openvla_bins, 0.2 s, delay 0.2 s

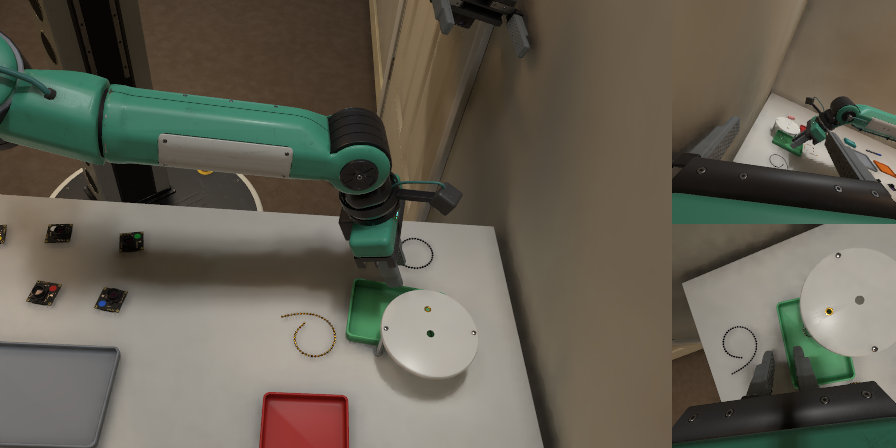R 78 58 761, 27 66 70, -18 75 -63, 25. L 207 -262 801, 3 82 -58, -94 -18 -30, 110. Camera 1467, 10 -63 -77

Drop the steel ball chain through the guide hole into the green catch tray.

128 128 128 128 128 128 58 128 128 128 128 128 128 255
